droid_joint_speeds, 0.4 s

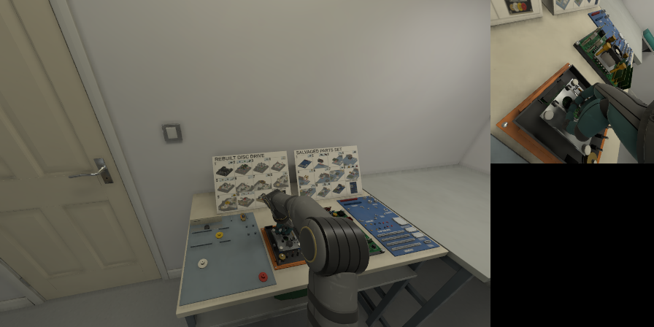R joints 21 24 17 99 -31 60 101, 483 -99 29, 0 30 -96, -1 -96 -30, 0, tips 15 33 91, 17 44 92, 5 32 58. Torso joints 427. Base. Camera 29 142 629, 87 -16 -46, -18 -98 0

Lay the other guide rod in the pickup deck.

[0.00, -0.01, 0.00, -0.01, 0.01, 0.02, -0.01, 1.00, -0.001, -0.002, 0.002, 0.000, 0.000, 0.000, 0.000, -0.003, 0.004, 0.000, 0.000, 0.000, 0.000]
